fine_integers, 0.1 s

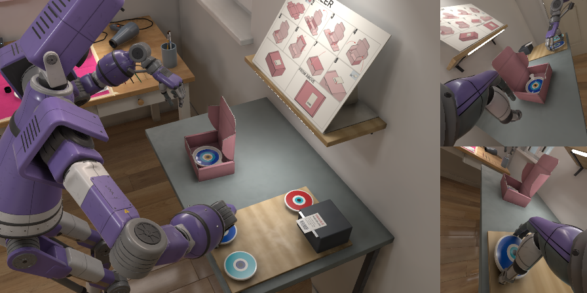R 404 -297 824, -2 3 -100, 61 79 1, 88, tips 16 -6 124, 21 96 126, 4 97 125, -13 93 122. L 473 206 951, 12 -17 -98, -58 79 -21, 14, tips 15 -26 124, 15 -67 125, 7 -43 75, -10 -40 66. Base. Camera 45 -1029 1891, 33 67 -66, 90 -44 0
40446,-29656,82435,-9996,-29459,-285,8758,1570,-605,12418,2091,9629,12574,376,9678,12511,-1264,9346,12181,47279,20633,95110,-9577,29070,-3097,1386,1499,-2647,12422,1500,-6718,12546,661,-4348,7460,-992,-4009,6612,0,0,0

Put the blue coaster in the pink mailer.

40442,-29654,83246,-9996,-29462,-315,7289,1473,1012,12621,2076,9000,12668,392,9103,12513,-1238,8989,12227,47284,20635,95110,-9578,29070,-3097,1352,1495,-2639,12421,1479,-6722,12510,651,-4335,7370,-990,-4008,6621,-2,-8,-2
